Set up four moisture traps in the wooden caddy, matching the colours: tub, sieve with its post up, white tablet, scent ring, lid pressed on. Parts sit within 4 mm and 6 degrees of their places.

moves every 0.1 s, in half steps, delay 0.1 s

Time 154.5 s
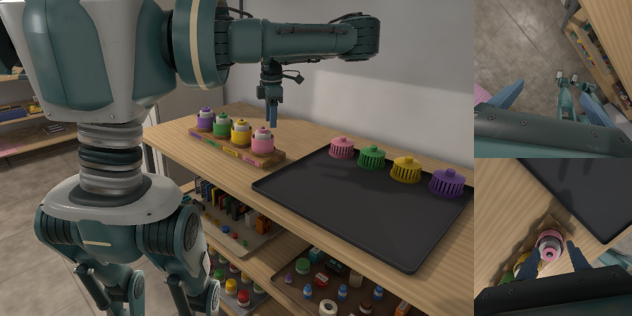C527 R527592490501600501512501401052e564522429 L372565494500600500599500484110e310488458

R603504456499500494500
R602508454499500494500
R604510453500500491500
R604510453500500491500
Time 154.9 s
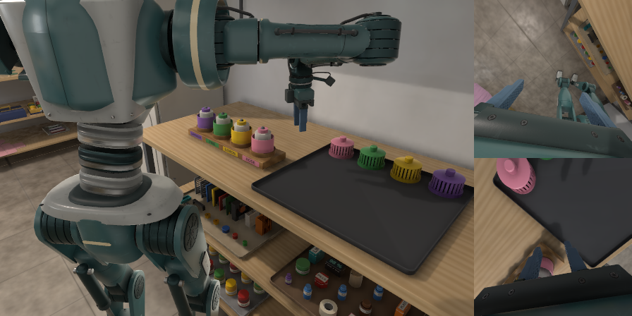C527 R549593481505600501513500401044e566521411 L372565494500600500599500484110e310488458

R603508456501500493500
R605508455501500493500
R600510455500500491500
R602510454500502491500
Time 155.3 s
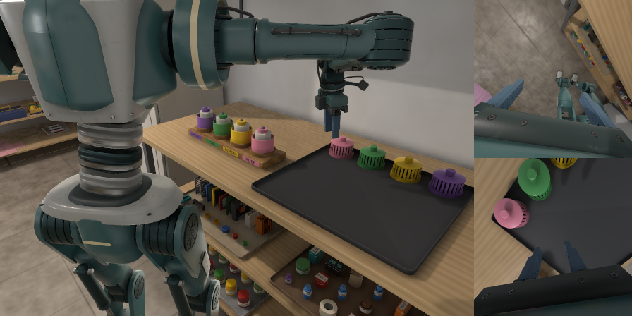C527 R571595471511599502513501401044e565520399 L372565494500600500599500484110e310488458

R601508457500500491500
R603508456500500491500e494502476 Le501500502
R602508454500500491500e495504480
R603508456502500490500e497502488
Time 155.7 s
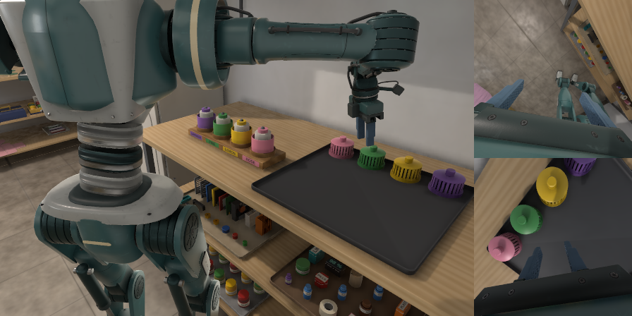C527 R594597462517599502512500401044e564520392 L372565494500600500599500484110e310488458

R600510455500500491500e498500496
R602508454501500493500e503500507
R603508456501500493500e502500514
R603510456500500491500e504502523
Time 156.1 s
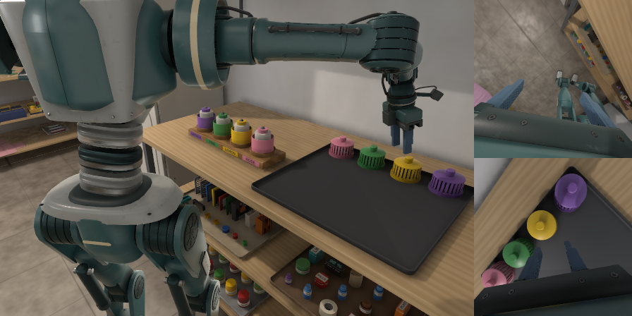C527 R616599452522597503512501401044e564520392 L372564494500600500599500484110e310488458

R599510457501500493500e507506534
R598512456501500493500
R585514464501500493500
R563518474
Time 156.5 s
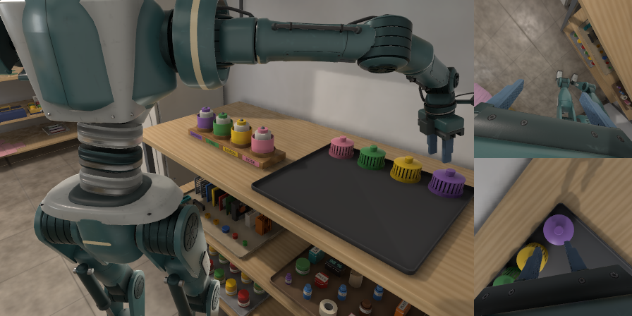C527 R638601443527596504512501401044e565521399 L372565494500600500599500484110e310488458

R540514486500500496500
R517506494
hold
R500500500
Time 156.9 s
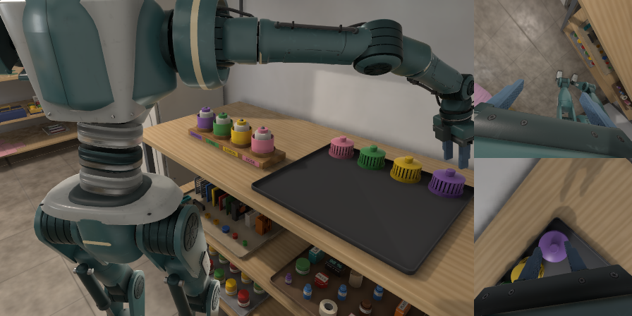C527 R645604440529595504512501401044e566524407 L372565494500600500599500484110e310488458

hold
hold
R498518501
R497536503500498500500
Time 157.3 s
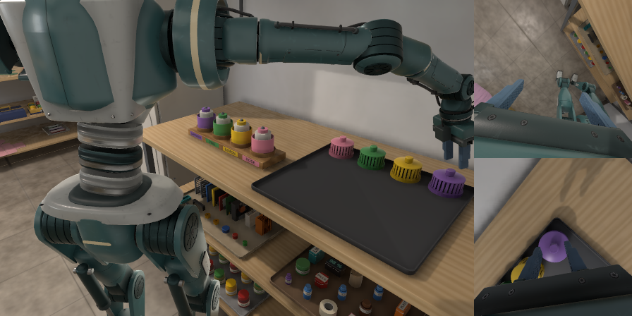C527 R645604440530595504512501401044e566524407 L372565494500600500599500484110e310488458

R497544503
R499542503
R500526500
R500508500501500502500
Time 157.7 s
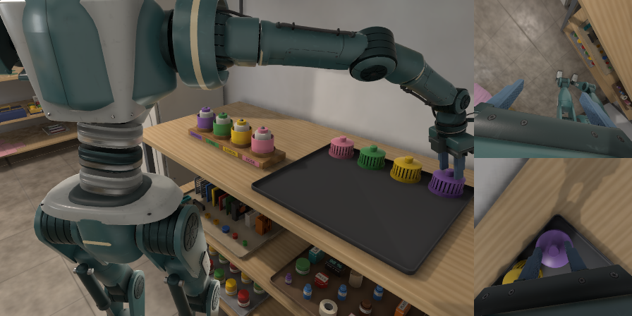C527 R644613441529595504513501401044e565527412 L372565494500600500599500484110e310488458

hold
R500502500500500500460
R500502500500500500460
R500502500500500500460
